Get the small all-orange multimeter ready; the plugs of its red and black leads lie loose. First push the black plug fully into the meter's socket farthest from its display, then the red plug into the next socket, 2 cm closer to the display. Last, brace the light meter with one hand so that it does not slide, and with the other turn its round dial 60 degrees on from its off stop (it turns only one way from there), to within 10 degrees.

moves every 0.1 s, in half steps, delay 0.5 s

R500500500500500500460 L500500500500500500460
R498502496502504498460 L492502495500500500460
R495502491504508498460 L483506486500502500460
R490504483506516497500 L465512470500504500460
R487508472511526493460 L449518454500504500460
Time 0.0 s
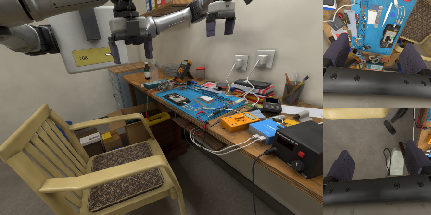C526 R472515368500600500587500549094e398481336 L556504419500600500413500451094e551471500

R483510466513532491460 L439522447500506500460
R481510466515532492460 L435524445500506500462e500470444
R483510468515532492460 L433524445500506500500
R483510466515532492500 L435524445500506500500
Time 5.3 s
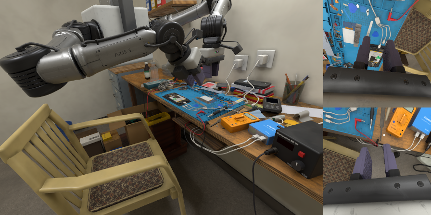C526 R522541368553578533570481431025e417515339 L542547401500600500415500448026e570470470

R506540501508516497500 L493528487e492518483
R504518500 L497514494
hold
R500500498
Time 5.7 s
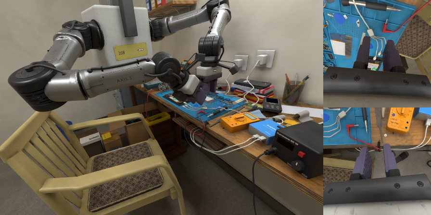C526 R524558369563573527551488415025e414525343 L539561397500600500415500448026e567479462

hold
hold
hold
R508506503500500500492 L500508498500502500494
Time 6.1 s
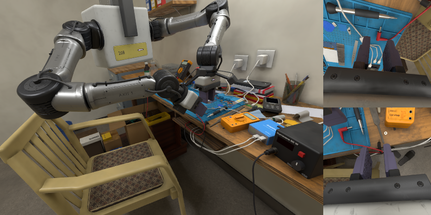C526 R525565369567570525543491410025e414529344 L538567394500600500415500448026e566481460

R515516506 L498518496
R525530509498500500500 L497534494
R531536511496500500500 L497544494
R531536511 L497546494
R525530507 L499540494
R518526504 L498530496
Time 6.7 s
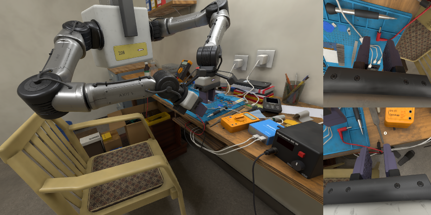C526 R525565369567570525543491410025e414529344 L538567394500600500414500448026e566482460

R510520503e512504505 L498524500e495510493
R504516502 L500516500
R502510498 L500510500
hold
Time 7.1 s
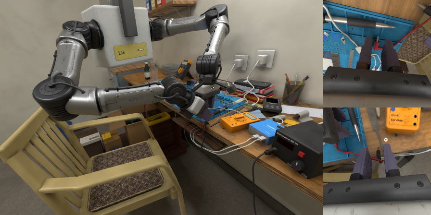C526 R532572371567571524543490410025e420533347 L537576393500600500414500448020e565488457

R500500500 L500502500
hold
R498500500500500500483 L500502500500500500480
hold
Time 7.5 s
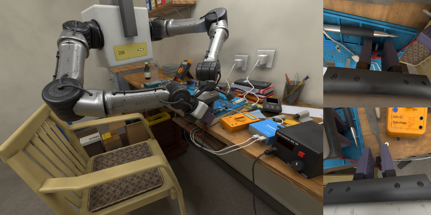C526 R534577372567571524543490410017e423535349 L537581392500600500414500448020e564491456

R500500500
hold
hold
hold
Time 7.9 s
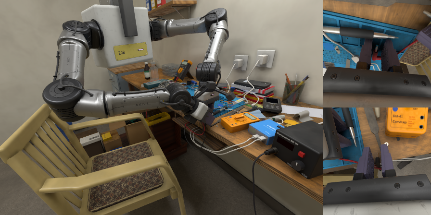C526 R534577372567571524543490410017e423535349 L537581392500600500414500448020e564491456

hold
hold
hold
hold
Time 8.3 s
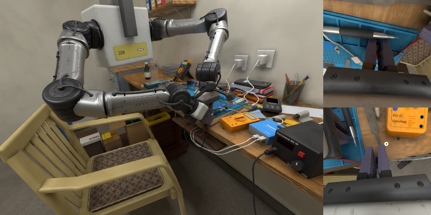C526 R534577372567571524543490410008e423535349 L537581392500600500414500449008e564491456

hold
hold
hold
hold
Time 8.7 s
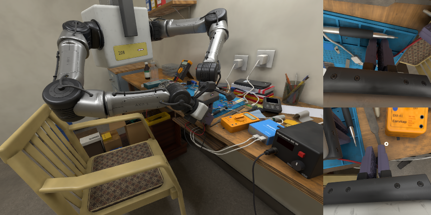C526 R534577372567571524543490410007e423535349 L537581392500600500414500449007e564491456

hold
hold
hold
hold
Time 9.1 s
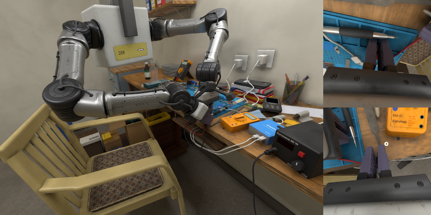C526 R534577372567571524543490410007e423535349 L537581392500600500414500448007e564491456

hold
hold
hold
hold
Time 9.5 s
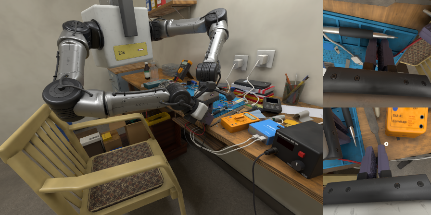C526 R534577372567571524543490410007e423535349 L537581392500600500414500448007e564491456

hold
hold
hold
hold
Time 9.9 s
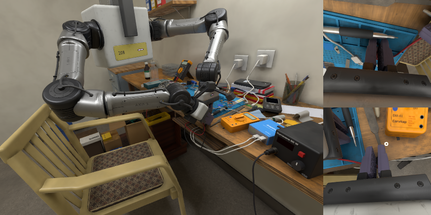C526 R534577372567571524543490410007e423535349 L537581392500600500414500448007e564491456

hold
hold
hold
hold
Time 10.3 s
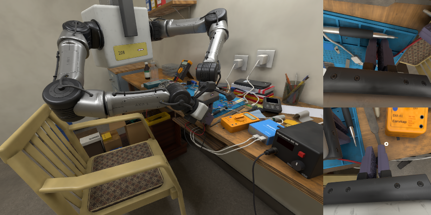C526 R534577372567571524543490410007e423535349 L537581392500600500414500448007e564491456

hold
hold
hold
hold
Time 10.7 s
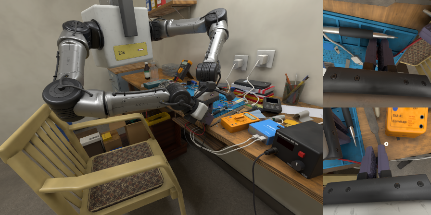C526 R534577372567571524543490410007e423535349 L537581392500600500414500448007e564491456

hold
hold
hold
hold
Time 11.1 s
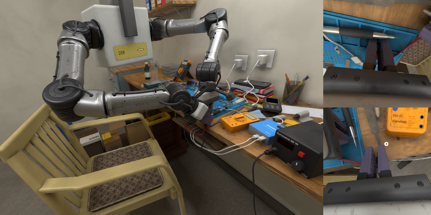C526 R534577372567571524543490410007e423535349 L537581392500600500414500448007e564491456

hold
hold
hold
hold
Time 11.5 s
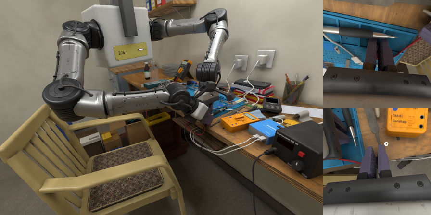C526 R534577372567571524543490410007e423535349 L537581392500600500414500448007e564491456

hold
hold
hold
hold
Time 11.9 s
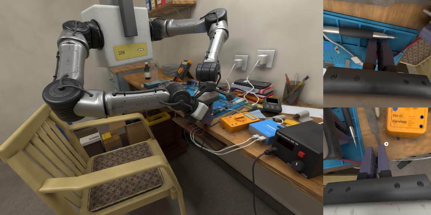C526 R534577372567571524543490410007e423535349 L537581392500600500414500448007e564491456

hold
hold
hold
hold
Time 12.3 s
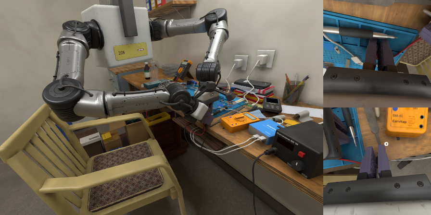C526 R534577372567571524543490410007e423535349 L537581392500600500414500448007e564491456

hold
hold
L502496500
L502490500498500500500
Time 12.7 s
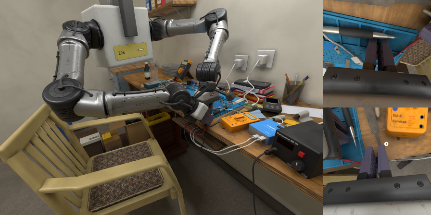C526 R534577372567571524543490410007e423535349 L537581392500600500414500448007e564491456

R502498500 L502482502490500501500
R504496500 L502480502482502500500
R508492503 L502484504474502499500
R510490505 L503488506468502499500
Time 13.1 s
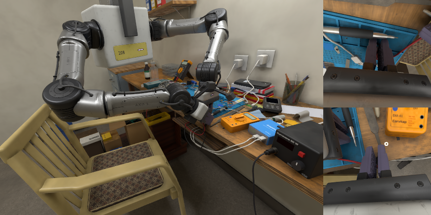C526 R534577372567571524543490410007e423535349 L537581392500600500414500448007e564491456

R513490507 L501490506466502498500
R517494510 L501490506468502499500e520496536
R519496508 L502492504476502499500
R517496508 L502494502484502500500
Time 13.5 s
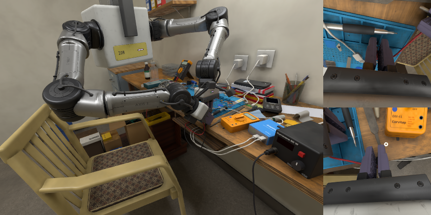C526 R535577372567571524543490410007e423535349 L537578392500600493414497449007e566489459

R515496506
R514496505 L500500500496500500500
L502500500
L502500502500500500500
